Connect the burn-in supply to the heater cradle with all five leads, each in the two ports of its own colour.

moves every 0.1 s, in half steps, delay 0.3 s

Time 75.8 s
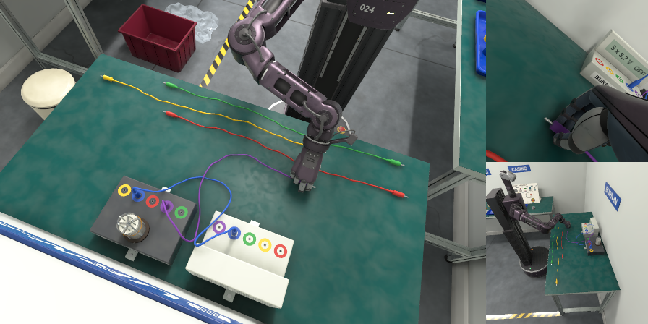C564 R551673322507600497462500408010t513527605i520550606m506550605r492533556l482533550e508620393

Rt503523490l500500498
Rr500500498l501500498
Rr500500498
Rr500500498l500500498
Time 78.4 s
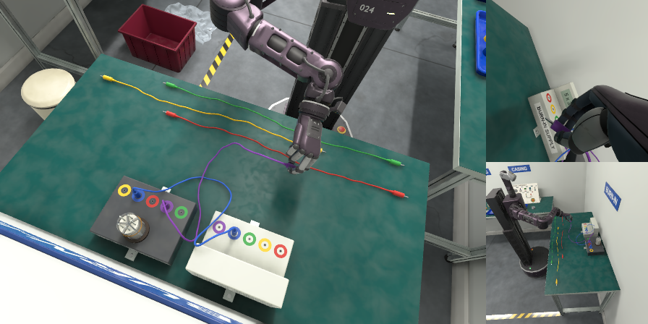C564 R534640319458585469511471405007t512530604i519550605m505550604r491535547l482535543e497598397

R431466452477456561500e481494530
R431470452477456561500e483504529
R431474452478458558500
R442486460482464549500
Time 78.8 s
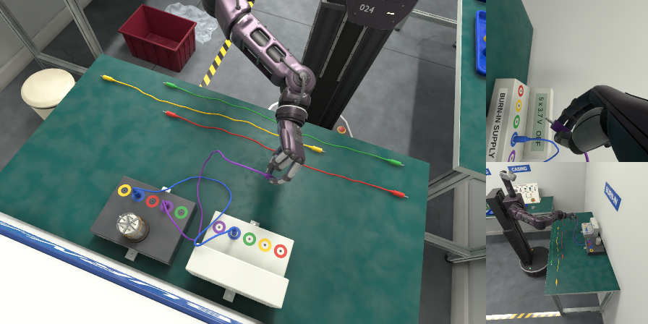C564 R520632308442558443550470419007t512530604i519550605m505550604r491535547l482535543e493594402

R455500469486472539500
R464508473488476533500e507572510
R468510476488478530500
R470520480491484522500
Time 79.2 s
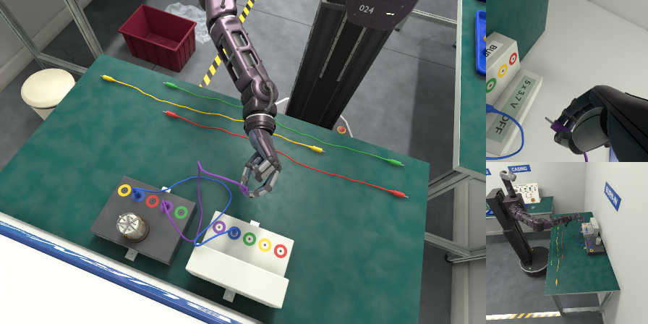C564 R507627299444527422578484439007t512530604i519550605m505550604r491535547l482535543e490596406

R470534484495490516500
R471542488496494511500
R474542493
R481536494t501522491i499487495m500490496r500501500
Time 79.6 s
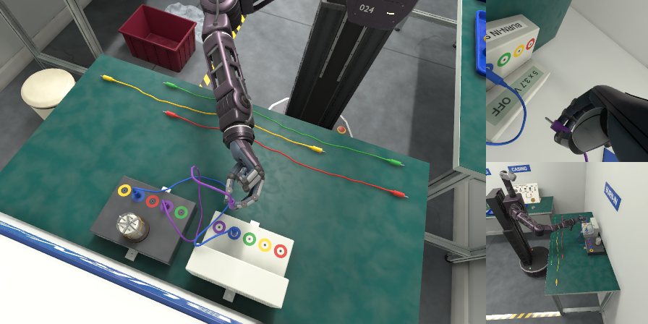C564 R500628293453511413588497452007t512530604i519550605m505550604r491535547l482535543e493612407

R489524496
hold
hold
hold
